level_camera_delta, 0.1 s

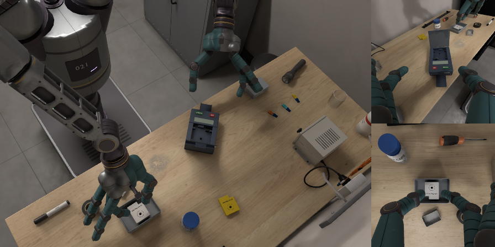R -85 1247 359, 22 93 -31, -82 0 -58, 49, tips 0 -40 232, 37 164 206, 0 38 235, -37 164 206. L 213 1173 821, -7 55 -84, -98 11 15, 160, tips 0 96 232, 37 -164 206, 0 -93 235, -37 -161 210. Camera 1333, 7 87 49, 100 -7 0

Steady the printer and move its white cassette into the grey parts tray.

R493464509501500500528t500484500i500500500m500515500r500500500 L500500500500500500501t500500500i500501501m500500500r500496496
